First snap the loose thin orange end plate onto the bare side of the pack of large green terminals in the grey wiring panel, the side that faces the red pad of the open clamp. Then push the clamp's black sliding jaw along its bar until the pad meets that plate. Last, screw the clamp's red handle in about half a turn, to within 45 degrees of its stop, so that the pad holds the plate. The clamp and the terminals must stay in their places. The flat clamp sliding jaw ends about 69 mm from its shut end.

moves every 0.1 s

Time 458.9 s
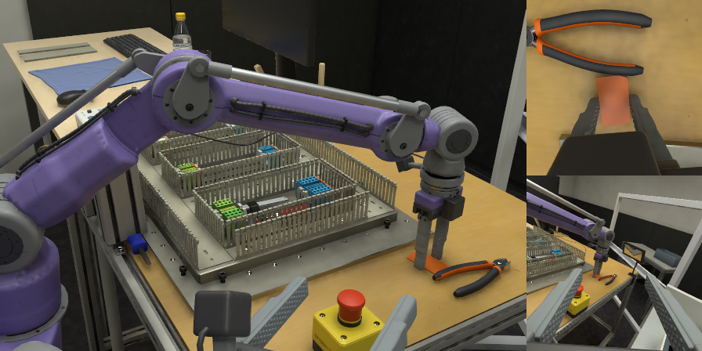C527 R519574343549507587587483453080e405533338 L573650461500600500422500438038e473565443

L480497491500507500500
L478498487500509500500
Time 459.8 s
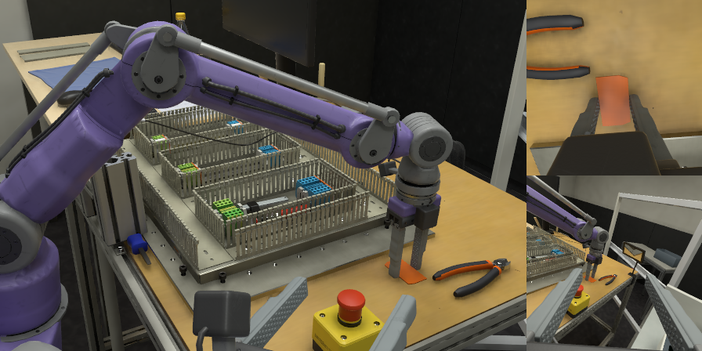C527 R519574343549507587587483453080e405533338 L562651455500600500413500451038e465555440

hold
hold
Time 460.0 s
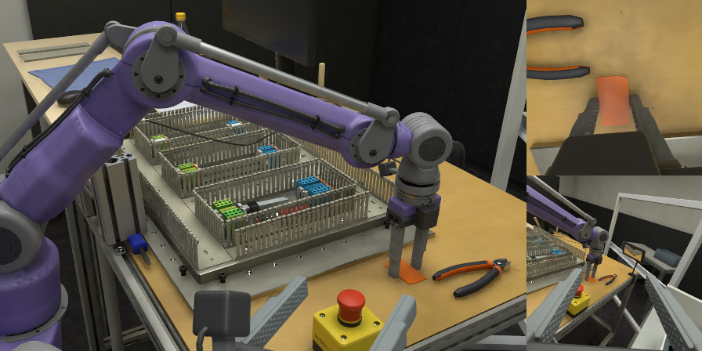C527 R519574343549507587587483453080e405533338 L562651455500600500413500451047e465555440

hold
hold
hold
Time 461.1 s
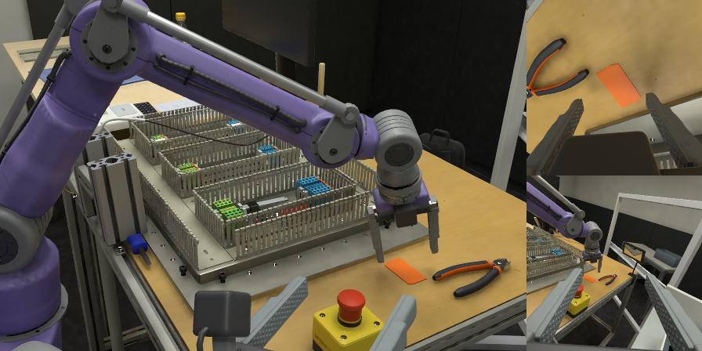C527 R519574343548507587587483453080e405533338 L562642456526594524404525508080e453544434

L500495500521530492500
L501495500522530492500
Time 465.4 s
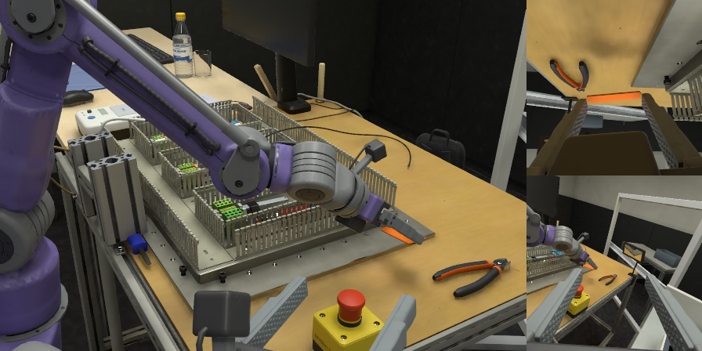C527 R519574343548507587587483453080e405533338 L557629457565565540438514577069e434534431

L472459514473469495500
L470461514472467494500
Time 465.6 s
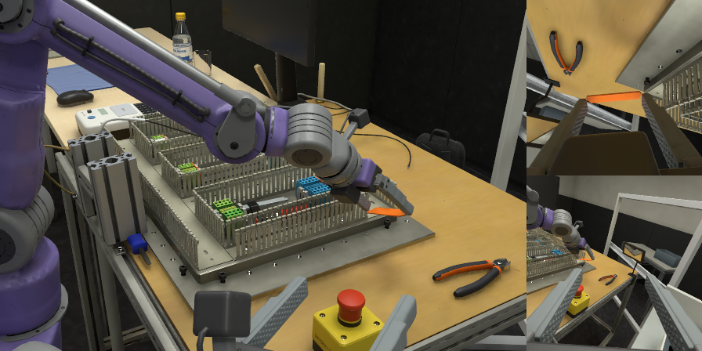C527 R519574343548507587587483453080e405533338 L551620460558571540423531556069e425531431

L468464514473466494500
L466467515475465495500
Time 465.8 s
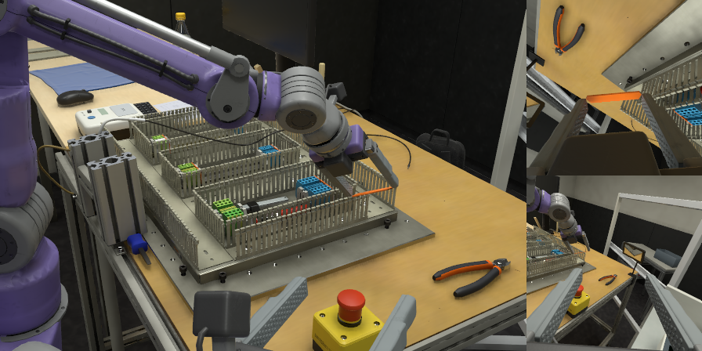C527 R519574343548507587587483453080e405533338 L546614462552576540415541534069e417530431

L464473516476464495500
L461479516477463494500
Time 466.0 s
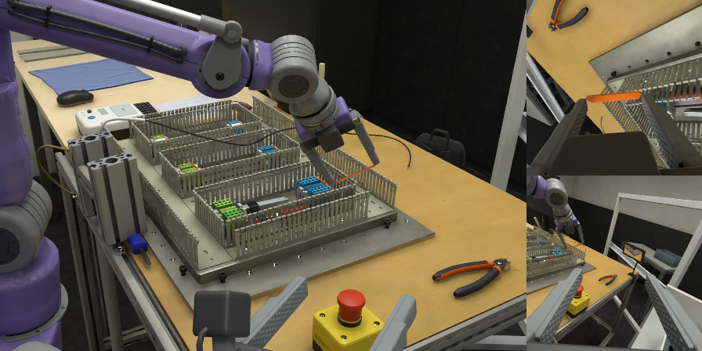C527 R519574343548507587587483453080e405533338 L536606467543582538413548494069e410529431

L459487516478462494500
L459493516479462495500
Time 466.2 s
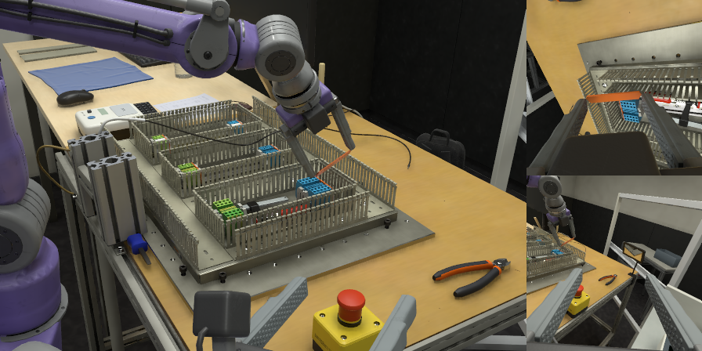C527 R519574343548507587587483453080e405533338 L526604470536586535421549462069e405529429

L460499515480461495500
L461504514481460495500
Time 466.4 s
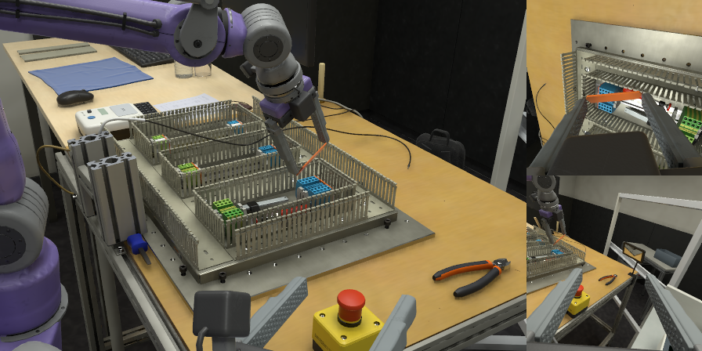C527 R519574343548507587587483453080e405533338 L518604473530590531439544434069e401529428

L462509513482460496500
L463513512482460496500
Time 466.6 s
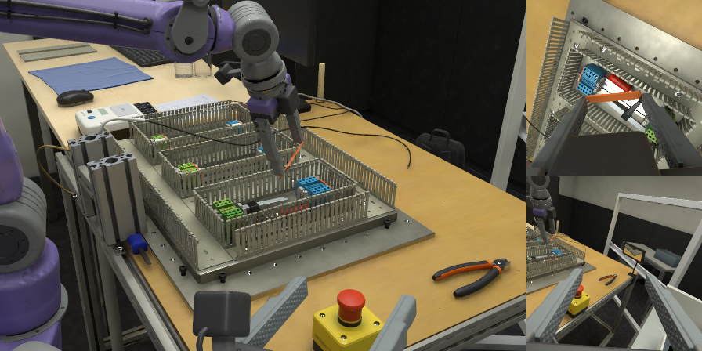C527 R519574343548507587587483453080e405533338 L509606476524593527463535414069e398529426

L465518511483460497500
L467522510483459497500
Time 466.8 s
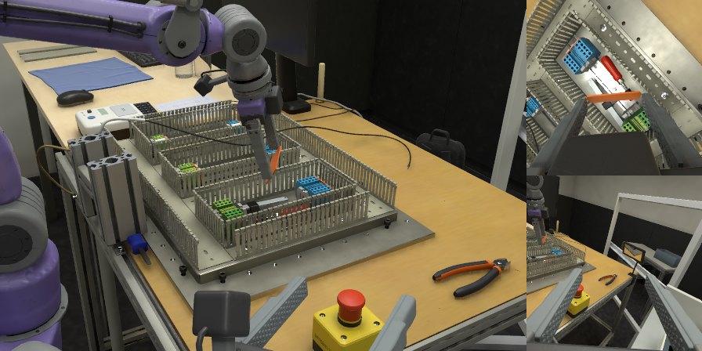C527 R519574343548507587587483453080e405533338 L502610478520596521493523403069e397529424

L469526508483459498500
L472527506484461499500
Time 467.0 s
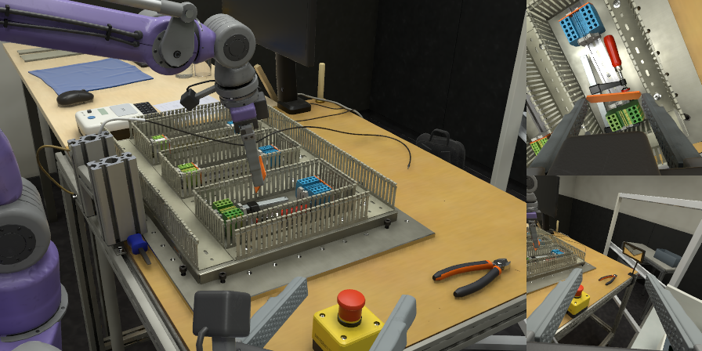C527 R519574343549507587587483453080e405533338 L495616480516598514523510403069e397530422

L478524504488468499500
L485518502492478500500
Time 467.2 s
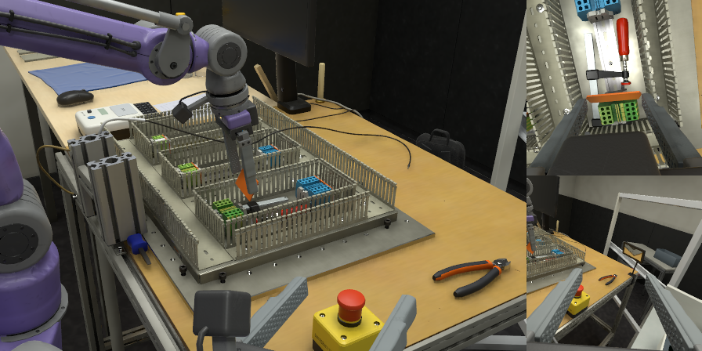C527 R519574343549507587587483453080e405533338 L491621480514599509544502410069e398530421

L493510500496489500500
L498503500
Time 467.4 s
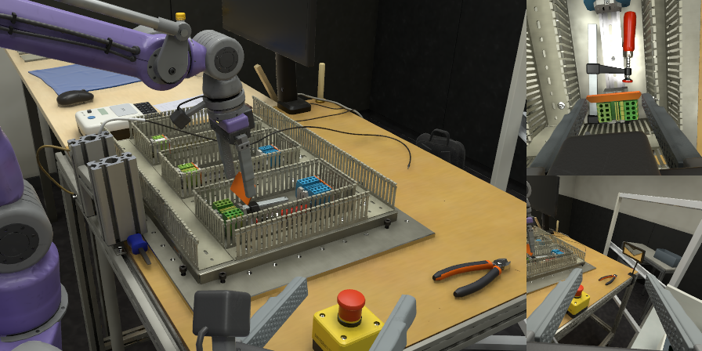C527 R519574343549507587587483453080e405533338 L490623480514599508549500413069e399530421

hold
L500500500
L500501500
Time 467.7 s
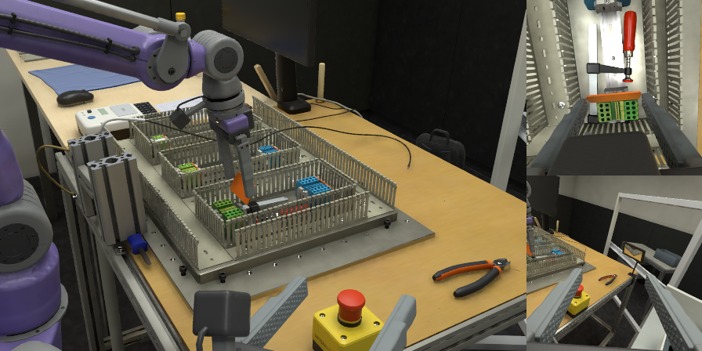C527 R519574343549507587587483453080e405533338 L490623480514599508549500413069e399530421

L499505498
L498510497
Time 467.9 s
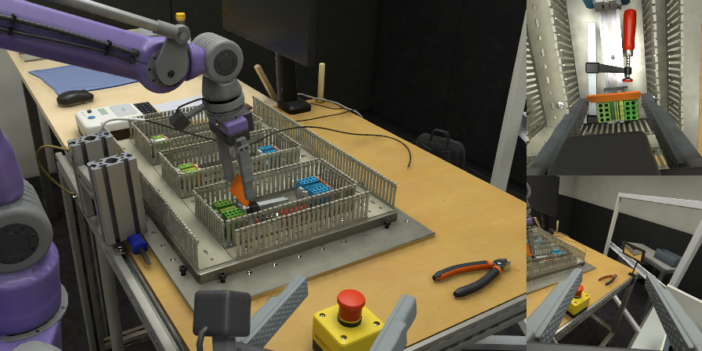C527 R519574343549507587587483453080e405533338 L489624480514599508549500413069e399530421

L498513497
L498512498499500501500
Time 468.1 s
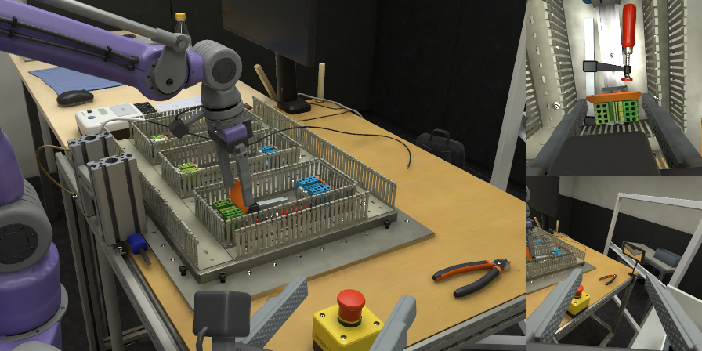C527 R519574343549507587587483453080e405533338 L489627479514599508549500413069e399530422

L497506498498500503500
L496500498497500505500
